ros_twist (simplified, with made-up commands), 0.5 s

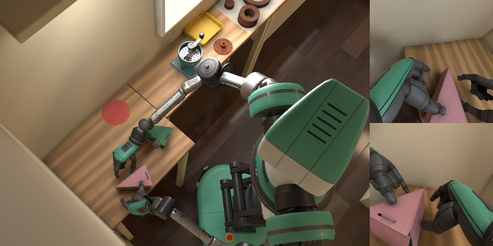R 572 -101 47, 12 57 -81, 83 39 40, 31, tips 15 14 124, 15 77 125, 6 44 74, -10 40 66, -22 39 60. L 544 -20 55, 22 -74 -63, -75 -54 38, 62, tips 15 6 124, 15 -99 125, 6 -43 74, -10 -40 66, -22 -39 59. Base. Camera 426 299 1635, -7 -35 -93, -100 8 4

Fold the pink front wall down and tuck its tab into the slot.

right_twist: {linear: {x: -0.003, y: 0.006, z: -0.001}, angular: {x: 0.00, y: 0.00, z: 0.00}}
right_gripper: {position: 0.030}
right_thumb: {thumb_x: -0.002, thumb_y: 0.003, thumb_z: 0.000}
right_index: {index_x: 0.000, index_y: 0.000, index_z: 0.000}
right_middle: {middle_x: 0.000, middle_y: 0.000, middle_z: 0.000}
right_ring: {ring_x: 0.000, ring_y: 0.000, ring_z: 0.000}
right_little: {little_x: 0.000, little_y: 0.000, little_z: 0.000}
left_twist: {linear: {x: -0.001, y: -0.002, z: -0.001}, angular: {x: 0.00, y: 0.00, z: 0.00}}
left_gripper: {position: 0.047}
left_thumb: {thumb_x: 0.000, thumb_y: -0.002, thumb_z: 0.000}
left_index: {index_x: 0.000, index_y: 0.000, index_z: 0.000}
left_middle: {middle_x: 0.000, middle_y: 0.000, middle_z: 0.000}
left_ring: {ring_x: 0.000, ring_y: 0.000, ring_z: 0.000}
left_little: {little_x: 0.000, little_y: 0.000, little_z: 0.000}
cmd_vel: {linear: {x: 0.000, y: 0.000}, angular: {z: 0.000}}
